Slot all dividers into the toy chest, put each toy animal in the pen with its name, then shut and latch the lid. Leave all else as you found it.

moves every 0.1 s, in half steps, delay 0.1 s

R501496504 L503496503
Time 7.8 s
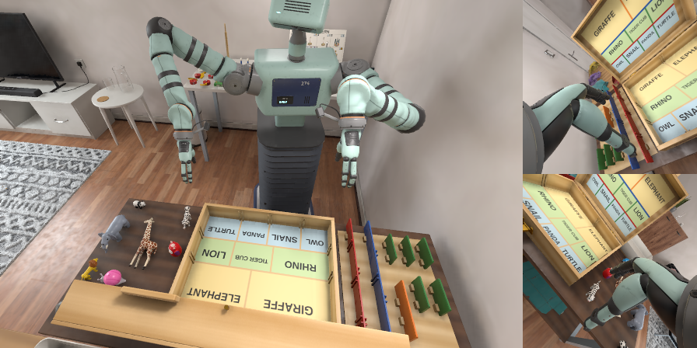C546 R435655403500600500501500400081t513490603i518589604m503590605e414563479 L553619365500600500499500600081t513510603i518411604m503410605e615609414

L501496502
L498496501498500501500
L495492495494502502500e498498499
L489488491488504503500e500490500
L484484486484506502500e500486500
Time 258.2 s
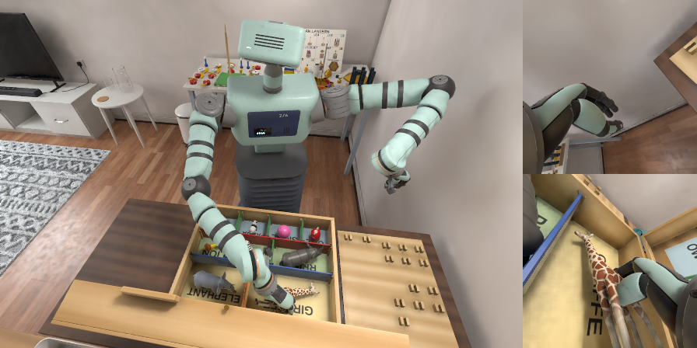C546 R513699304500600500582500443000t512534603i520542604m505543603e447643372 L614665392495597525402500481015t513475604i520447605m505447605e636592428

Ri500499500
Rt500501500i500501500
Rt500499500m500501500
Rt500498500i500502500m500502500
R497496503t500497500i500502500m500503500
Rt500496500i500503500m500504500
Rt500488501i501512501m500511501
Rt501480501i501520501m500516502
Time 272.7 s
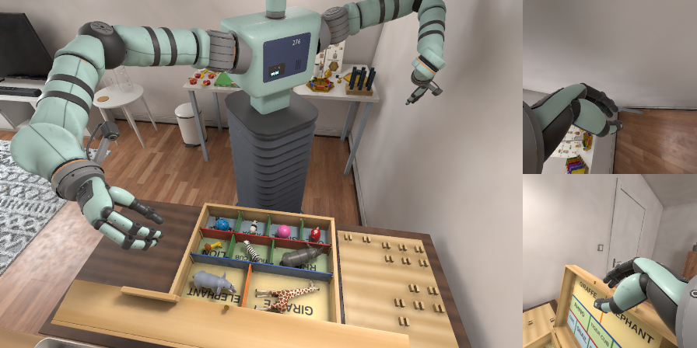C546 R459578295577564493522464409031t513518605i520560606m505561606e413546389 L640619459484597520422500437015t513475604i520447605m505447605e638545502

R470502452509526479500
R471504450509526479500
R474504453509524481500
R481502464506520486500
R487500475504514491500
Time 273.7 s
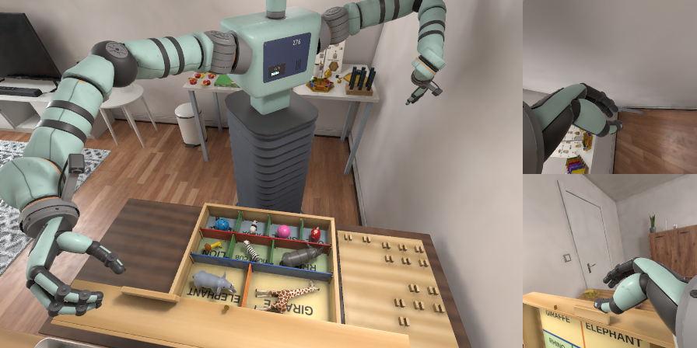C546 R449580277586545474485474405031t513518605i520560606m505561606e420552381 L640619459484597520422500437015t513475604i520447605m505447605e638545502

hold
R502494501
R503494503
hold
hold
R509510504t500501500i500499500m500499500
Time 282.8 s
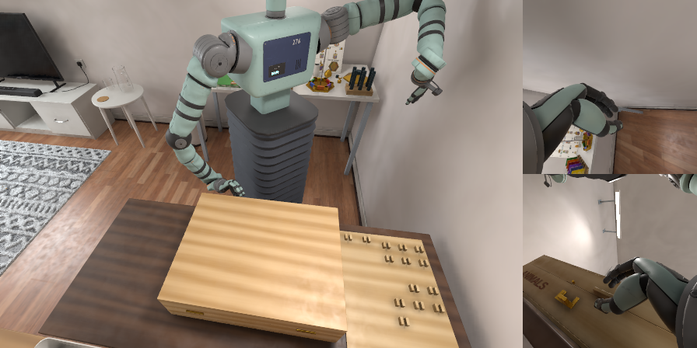C546 R478686397562518424513402488030t513518605i520560606m505561605e424634425 L640619459484597520422500437015t513475604i520447605m505447605e638545501

R541510497482508532500
R541512499484508532500
R541512499483506530500
R541510497482506530500
R541510497482508530500
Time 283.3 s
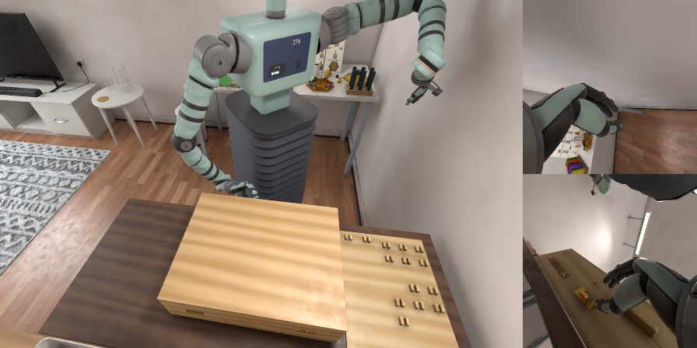C546 R490691396549520415544410504030t513518605i520560606m505561605e428636424 L640619459484597520422500437015t513475604i520447605m505447605e638545501

R539512497483508530500
R535512498485506529500
R530508496486506525500
R517504485492504515500e513502486
R505502474496502507500
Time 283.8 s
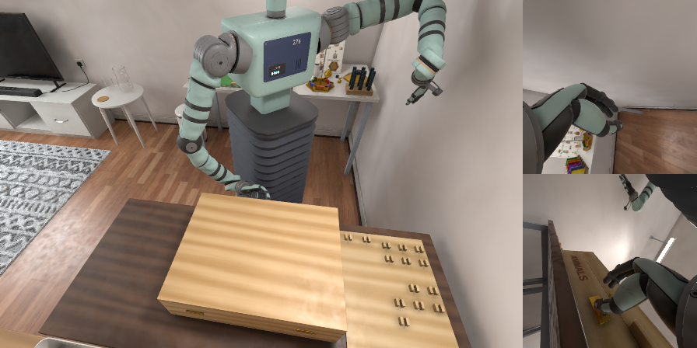C546 R501694394537517409567427513030t513518605i520560606m505561605e433638425 L640619459484597520422500437015t513475604i520447605m505447605e638545501

R499496469499500504500
R495492474
R492488486498498507500
R493482498494496514500
R493478504490496522500
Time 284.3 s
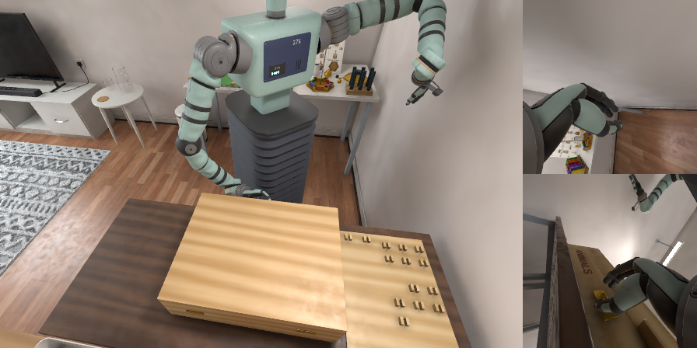C546 R501694388536518408572432515030t513517605i520560606m505561605e432637419 L640620459484597520422500437015t513475604i520447605m505447605e638545501

R495474505487494529500t499501500
R501472502488494530500
R504472501488494530500t499502499
R511474501488494530500t499503499
R515478502489494528500e484478480
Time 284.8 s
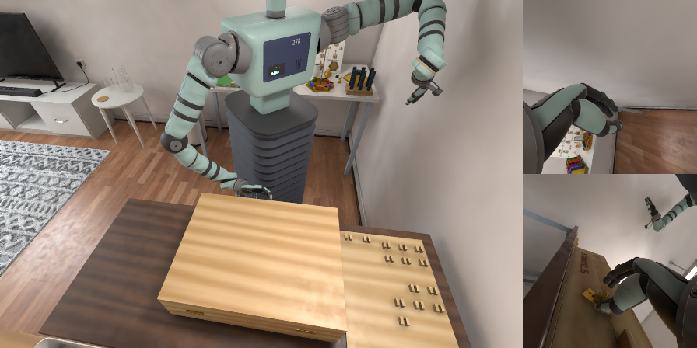C546 R501688388535518408586455524031t513517605i520560606m505561605e422629415 L640619459484597520422500437015t513475604i520447605m505447605e638545501

R515484500490494522500t499503500
R513488501492496517500
Rt499502500
hold
R500496500
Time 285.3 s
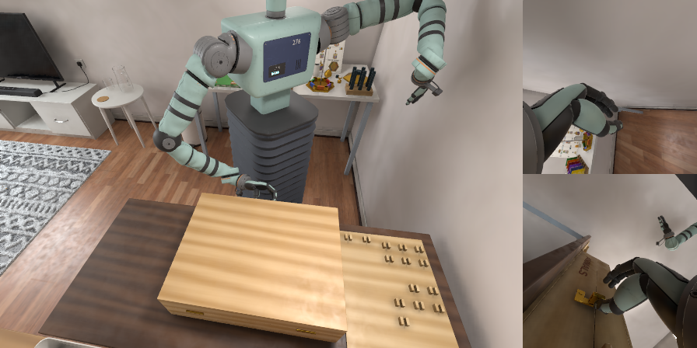C546 R504684388535518408592474530031t512517605i520560606m505561605e419625412 L640619459484597520422500438015t513475604i520447605m505447605e638545501

Rt500504499
R501496502500498500500
R498496513
R493494525498498501500t500505499
R484484540t500504500
R471472550t500501500
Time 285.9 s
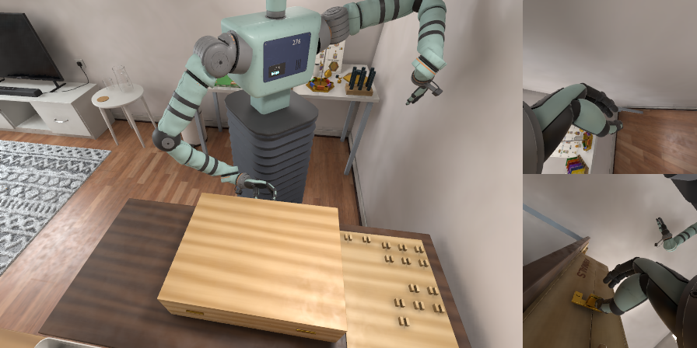C546 R503684391536517408591474531028t512519604i520560606m505561605e418625413 L640619459484597520422500437015t513475604i520447605m505447605e638545501

R445460549t500498501
R422450541e443446512
R411446538t500498500e442436508
R411446538e445434511
R417450536e452436514
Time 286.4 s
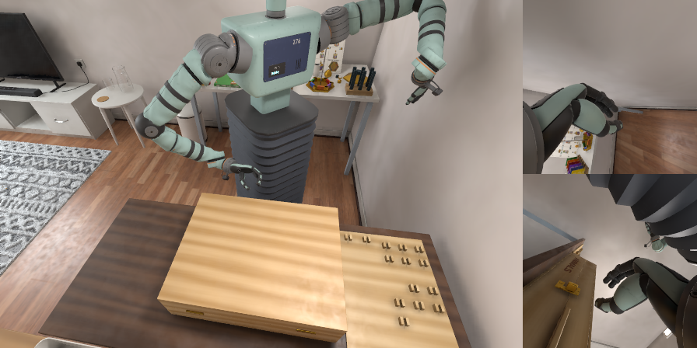C546 R490674402536518409591475532029t512519605i520560606m505561605e405614418 L640619459484597520422500437015t513475604i520447605m505447605e638545501

R424454534e462442513
R441462527e474454510
R459474518
R479486508
hold
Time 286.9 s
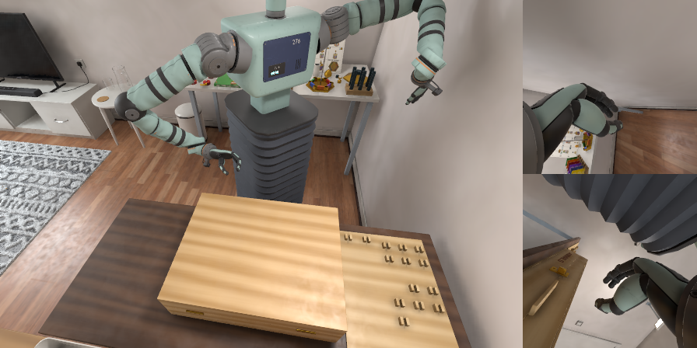C546 R470663411537518409591475532029t512518604i520560606m505561605e395599420 L640619459484597520422500437015t513475604i520447605m505447605e638545501

hold
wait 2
R499496502
hold
hold
R500498500
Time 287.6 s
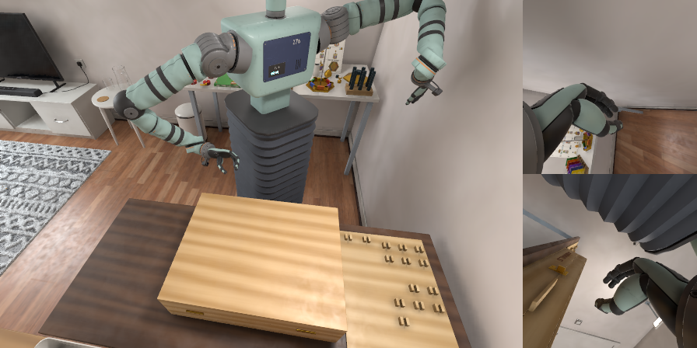C546 R468662411537517408591474532029t512518604i520560606m505561605e395599420 L640619459484597520422500437015t513475604i520447605m505447605e638545501

hold
hold
hold
hold
hold
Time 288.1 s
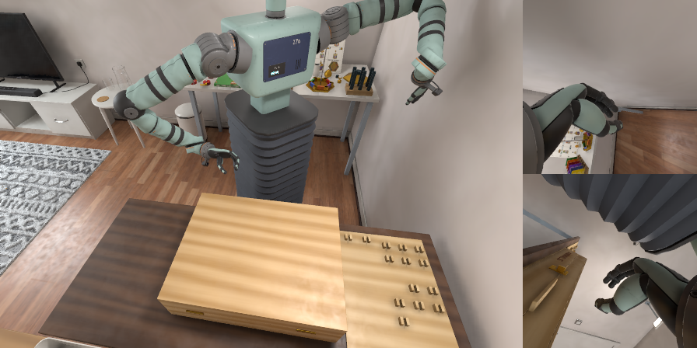C546 R468662411537517408591474532029t512518604i520560606m505561605e395599420 L640619459484597520422500437015t513475604i520447605m505447605e638545501

hold
